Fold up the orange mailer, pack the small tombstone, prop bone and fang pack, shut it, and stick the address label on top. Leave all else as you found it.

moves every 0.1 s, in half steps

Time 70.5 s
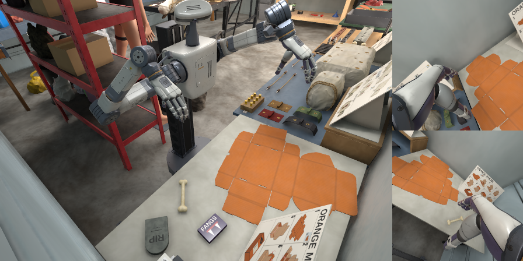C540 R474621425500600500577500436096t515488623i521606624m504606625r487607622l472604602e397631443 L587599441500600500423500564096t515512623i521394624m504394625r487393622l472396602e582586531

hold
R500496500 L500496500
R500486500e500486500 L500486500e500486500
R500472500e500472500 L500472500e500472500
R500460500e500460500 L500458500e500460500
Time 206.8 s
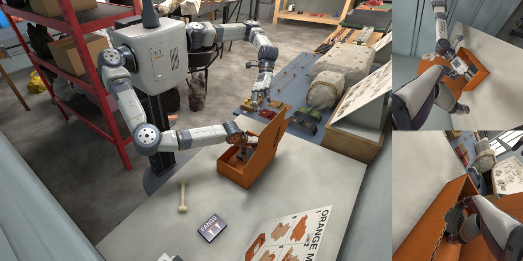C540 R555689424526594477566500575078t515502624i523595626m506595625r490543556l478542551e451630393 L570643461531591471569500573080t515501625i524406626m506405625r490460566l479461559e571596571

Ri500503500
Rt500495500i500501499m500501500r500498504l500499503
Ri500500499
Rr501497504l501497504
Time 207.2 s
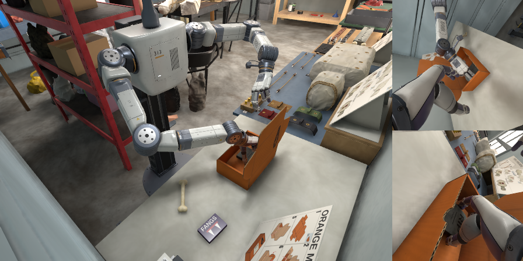C540 R555688424526594477566500575086t515497624i523597626m506599625r490542558l478541552e451630393 L570643461531591471569500573080t515501625i524406626m506405625r490460566l479461559e571596571

Ri500501500r500499505l501499503
Rl500500503
Rr500501503l500500503
Rr500500502
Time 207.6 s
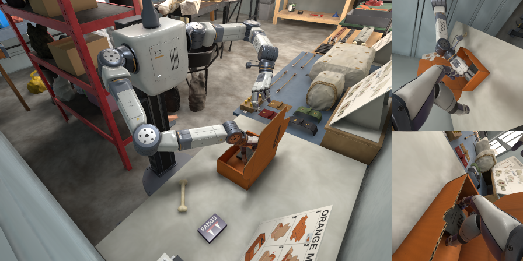C540 R555688424526594477566500575088t515495624i524598626m506599625r490541564l478540557e451630393 L570643461531591471569500573080t515501625i524406626m506405625r490460566l479461559e571596571

Rr500500502l501500502
R500478500r500500502
R500436500l501500501
R500398498
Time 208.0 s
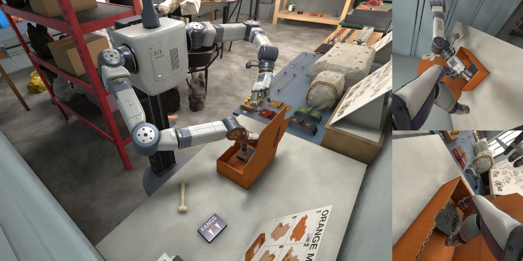C540 R555683424526594477566500575088t515495624i524598626m506599625r490540566l479540559e451628392 L570643461531591471569500573080t515501625i524406626m506405625r490460566l479461559e571596571

R495388495e500446469
R485402487502506502500t500504500i500496500m500495500
R472430475505518503500
R460462463507528503500
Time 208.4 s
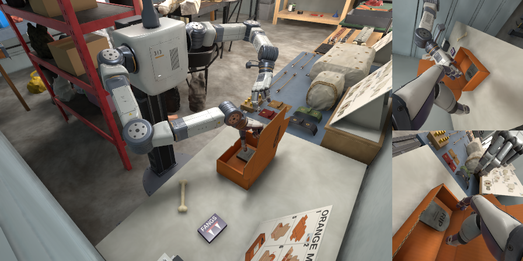C540 R551663420523595477572499570080t515499624i523594626m506594625r490540566l479539559e449619386 L570643461531591471569500573080t515501625i524406626m506405625r490460566l479461559e571596571

R451480453507534503500t500505501m500498500
R445494450507538503500t500501500i500502500m500499500
R442498449509540502500i500499500m500501500
R442500447509538502500m500501500
